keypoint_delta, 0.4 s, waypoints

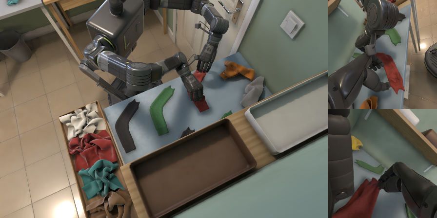R 160 966 481, 26 87 -42, 46 -50 -73, 0, tips 15 40 126, 19 53 126, 4 50 127, -13 47 122, -28 49 109. L 186 945 674, 0 100 0, 45 0 89, 54, tips 15 -12 125, 21 -82 126, 4 -81 125, -13 -81 122, -28 -83 109. Base. Camera 1043, -3 92 40, 100 3 0

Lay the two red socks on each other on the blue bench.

R504497496491508513496506505t505534484i500481492m501489494r500500500l500501500 L498508500498500494504500506t500494500i500505500m500506500r500506500l500506500
